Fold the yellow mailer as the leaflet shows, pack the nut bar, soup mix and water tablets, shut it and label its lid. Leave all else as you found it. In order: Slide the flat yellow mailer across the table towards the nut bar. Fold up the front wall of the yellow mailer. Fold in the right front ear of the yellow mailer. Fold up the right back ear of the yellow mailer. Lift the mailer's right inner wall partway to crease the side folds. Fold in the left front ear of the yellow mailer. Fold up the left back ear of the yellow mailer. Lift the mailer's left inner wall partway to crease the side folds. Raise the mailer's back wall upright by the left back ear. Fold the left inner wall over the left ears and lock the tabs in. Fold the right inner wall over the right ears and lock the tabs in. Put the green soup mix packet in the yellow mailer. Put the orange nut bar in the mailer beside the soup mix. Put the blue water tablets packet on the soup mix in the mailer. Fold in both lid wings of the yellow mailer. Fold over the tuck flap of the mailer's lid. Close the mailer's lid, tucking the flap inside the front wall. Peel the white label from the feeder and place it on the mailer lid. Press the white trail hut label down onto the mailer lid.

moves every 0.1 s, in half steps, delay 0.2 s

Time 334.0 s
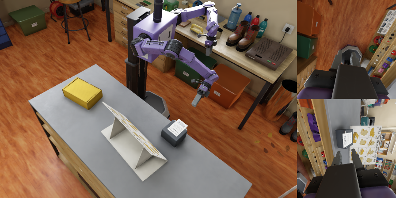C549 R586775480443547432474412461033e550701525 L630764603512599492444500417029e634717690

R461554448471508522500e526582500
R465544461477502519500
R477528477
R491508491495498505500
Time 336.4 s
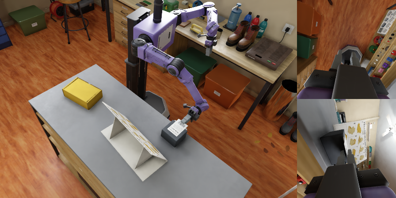C549 R569793459429500429500400500011e556733524 L630764603512599492444500417029e634718690

R500500500500500500497
hold
hold
hold
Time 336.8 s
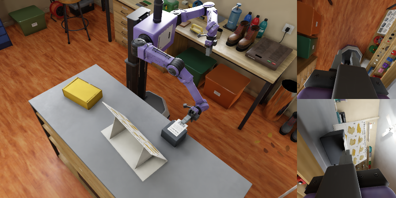C549 R569793459429500429500400500000e556733524 L630764603512599492444500417029e634718690

hold
R500500502
R500490502498500502500
R500474502497500504500
R505452507
R510434512500500500500
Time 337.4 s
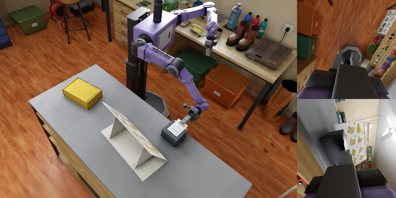C549 R569793459429499429501400501000e556733524 L630764603512599493444500417029e634718690

R518424519505500495500
R523420523509500491500e493414503
R533418535516500484500e489404506
R542418546521500479500e483402508
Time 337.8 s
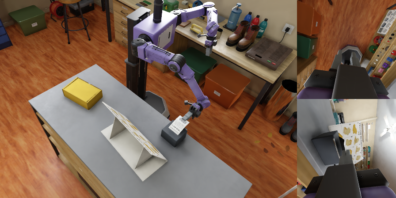C549 R570784460429499429501400501000e557724525 L630764603512599492444500417029e634718690

R541428554525494477500
R534442557529488482500
R525462550528478490500
R518476543529470498500
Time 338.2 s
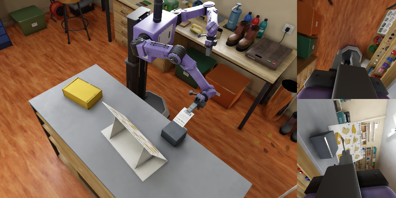C549 R576771467431514429490401490000e554708526 L630764603512599493444500417029e634717690

R513486538526466502500e454446483
R511490538526464504500
R508492540526462502500
R508494542526462502500
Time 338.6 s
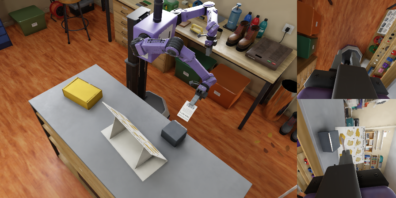C549 R580765476445529422491405471000e546694525 L630764603511599492444500417029e634717690

R506494543526462502500
R506496545526462504500e444474470
R506496545526462504500e442480465
R505496547528462504500e441486463
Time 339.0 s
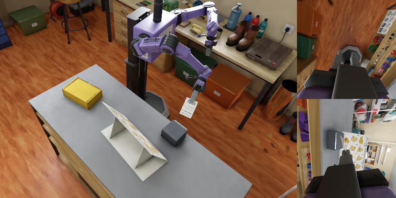C549 R582764482462541417500410456000e537688521 L630764603512599492444500417029e634717690

R508496546526462502500e440490465
R507496548526462502500e440496465
R507494548526462502500
R505494549526462504500
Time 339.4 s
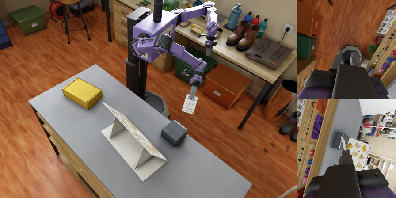C549 R583764490480553418513418444000e527686515 L630764603511599492444500417029e634717690

R505494549526462504500
R505496549526462504500
R505496549526462502500
R505496549526462502500e444524466
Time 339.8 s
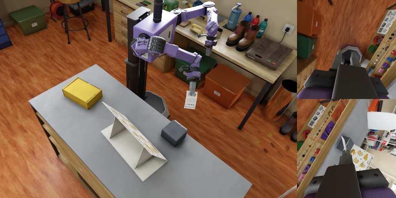C549 R584763497494563423526426437000e520686511 L630764603512599492444500417029e634717690

R505494551526462502500e446528466
R505494551526462504500
R505494551526462504500
R503494551528462504500
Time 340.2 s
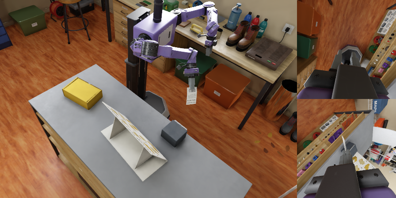C549 R585762507511576435543438434000e509690505 L630764603512599492444500417029e634717690

R503494553528462502500
R502494555528462502500
R502494555526462502500
R502494555526462504500
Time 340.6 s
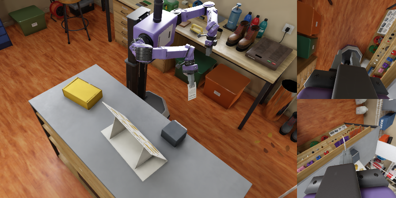C549 R585761514521584449556447436000e503693502 L630764603512599492444500417029e634717690

R502494555526462504500e474530484
R501492553526464502500e476534484
R501494536518474501500e483524490
hold
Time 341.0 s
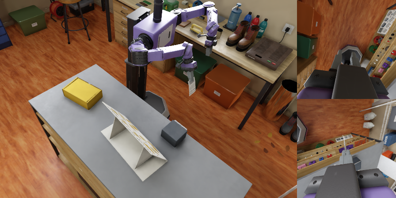C549 R586760524528590468570458443000e498697500 L630764603512599492444500417029e634717690

hold
hold
hold
hold
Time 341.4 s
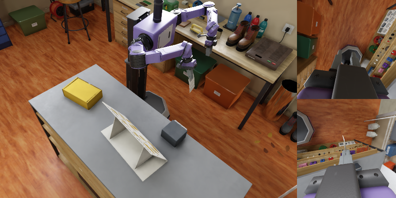C549 R586759528531593479577462448000e496700498 L630764603512599492444500417029e634717690

B499500498
B496500490
B492500478
B487500466
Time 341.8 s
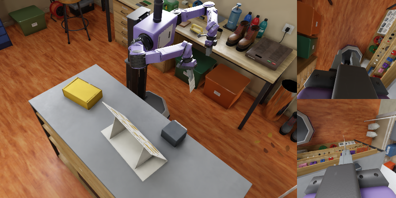C549 R586759528531593479577462448000e496700498 L630764603512599492444500417029e634717690

R494498499 L496498499 B482501455
L496498497 B478501445
B474501436
R496500501 B471502430
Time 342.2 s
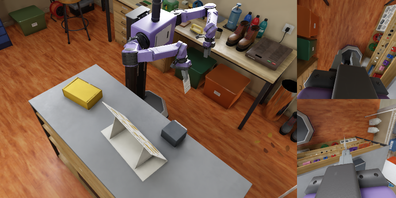C549 R574759525529593476572462442000e482700503 L624765596511599492437500422029e635717683

B469502422
L498498502 B468502418
B467503416
B466503414
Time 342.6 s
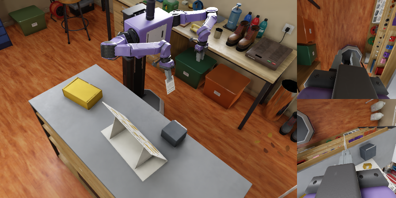C549 R544759523524593471559462429000e449700519 L608764582509599490423500436029e635717665

B466503415
B467503420
B469502424
B471502429
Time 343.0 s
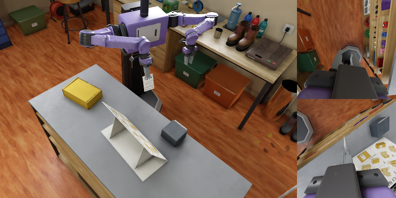C549 R504759530516593465538462416000e409700555 L581764570506599488409500459029e629717640

B474502436
B477502443
B482501454
R502500498 B486501466
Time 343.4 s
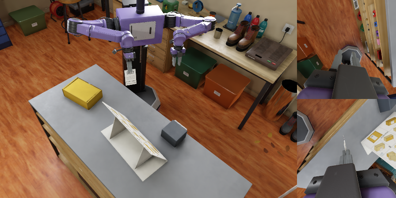C549 R477759541509592463521462410000e389700583 L560764566504599487403500477029e621717626

L504502499 B491501476
R505500497 L504502499 B495501487
R504500499 L504502501 B499501492
B502501488
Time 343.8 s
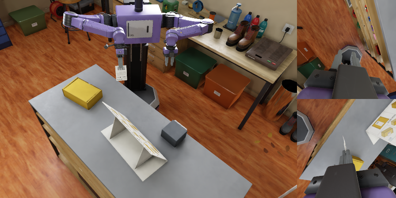C549 R466759548506592462513462409000e383700594 L551764565502599486401500486029e618717621

R502500498 B504500477
R498500498 L498500498 B506500464
B508500453
R494502499 B510500444
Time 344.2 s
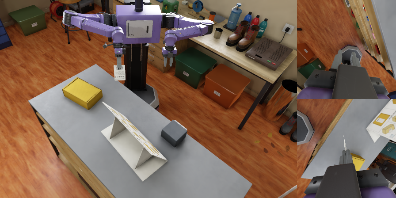C549 R463759549504592462510462408000e382700597 L548764563502599486401500489029e616717617

B511500435
L498500500 B513500428
R500500502 B514500421
B515499416
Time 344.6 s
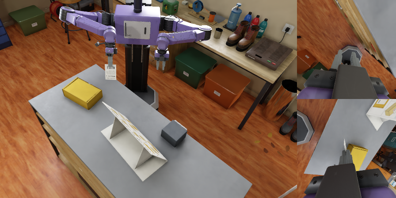C549 R443760551498593462495462408000e370700615 L530764551499599486400500506029e605717589

R498500502 B515499412
B515499411
B515499411
B515499412
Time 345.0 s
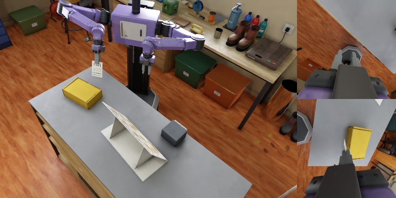C549 R422760557490593463477462410000e364700632 L507764540497599487403500525029e590717566

B515499415
B514499420
B513499426
B512499434
